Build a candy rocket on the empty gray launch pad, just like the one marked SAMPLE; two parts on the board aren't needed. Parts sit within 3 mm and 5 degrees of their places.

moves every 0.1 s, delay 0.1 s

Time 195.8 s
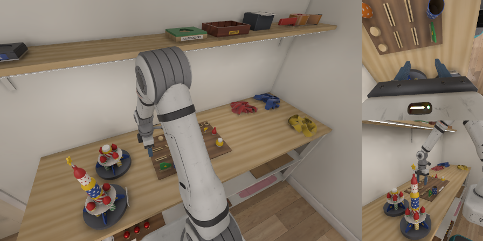C541 R462664377498600499534500406064e495534326

R552511498500496499500
R550512498501496499500
R545514498501496499500
R534518498
R521521499500499499500
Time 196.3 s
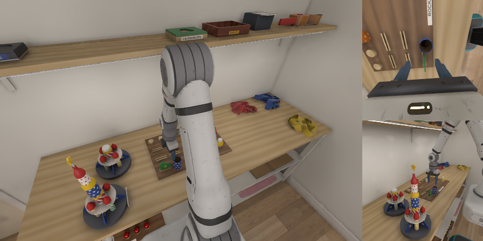C541 R489670376499600500542501409064e506533330

R509518499500499499500
R503512499
R501506500
R500502500
hold
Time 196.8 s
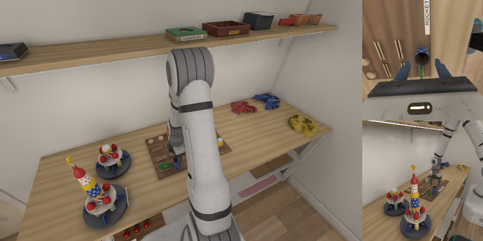C541 R495678376500600500543500410064e507537336

hold
hold
R501507501
R502515501
R502521501
R501521501
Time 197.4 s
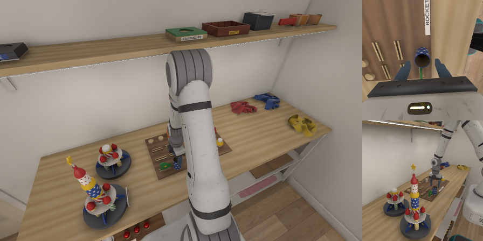C541 R495682376500600500543500410064e507539338

R501517500
R500511500
hold
R500501500
R500500500500500500474
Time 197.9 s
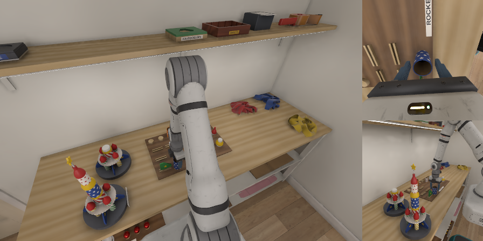C541 R496689376500600500543500410064e505544344

hold
hold
hold
hold
hold
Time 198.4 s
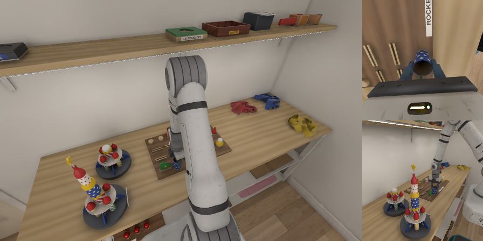C541 R496689377500600500543500410044e505544344

hold
hold
R500490500
R500479500
R496466499
R491459500
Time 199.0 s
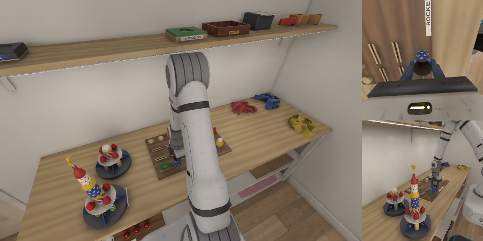C541 R495683377500600500543500410044e506541341

R482461501
R473469501
R462475502
R454478502
R449480502
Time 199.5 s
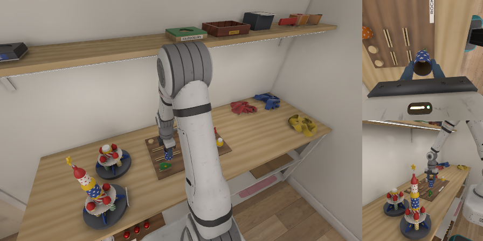C541 R481665377500600500543500410044e504532327

R448481502500501500500
R449482502
R449482502
R449482502
R448482502
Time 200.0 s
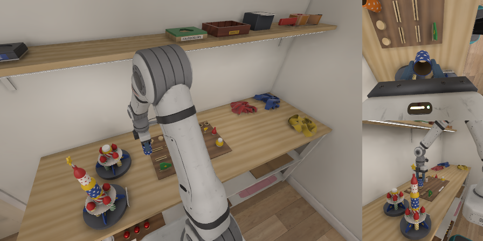C541 R454655377501600500542500409044e494532323

R448482502
R448483502
R449483502
R449483502
R450482502
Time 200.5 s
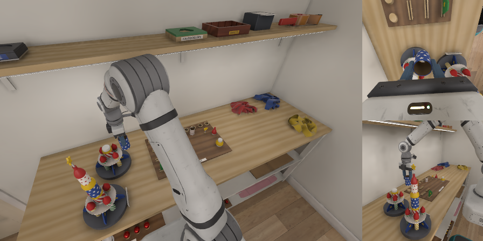C541 R426646378501600500542500409044e482537322

R452484502
R458489502
R465496501
R477507501
R487516501
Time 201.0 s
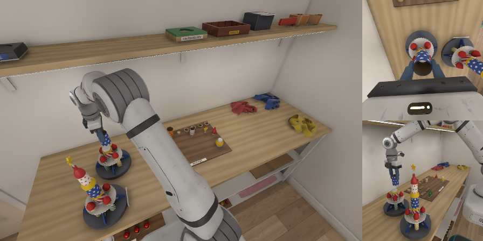C541 R403641378500600500542500409044e471545323

R494517501
R498512500
R500506499
hold
hold
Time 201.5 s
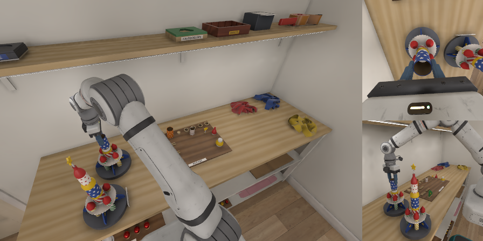C541 R401647378500600500542500409044e467549325

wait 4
R500503500
R499506500
R499508500
R500509499
R501510499
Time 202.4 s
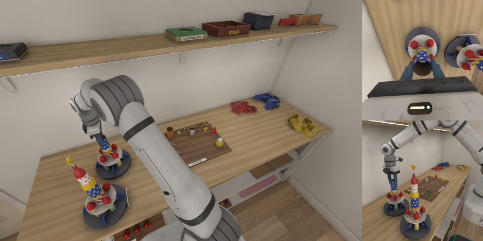C541 R401649378500600500542500409044e466550326

R500510500
R500507500
R500503500
hold
R500500500500501500500
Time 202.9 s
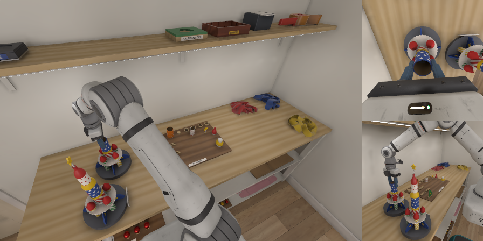C541 R401653378500600500542500409044e465551326

hold
hold
R500500500500500500515
hold
hold
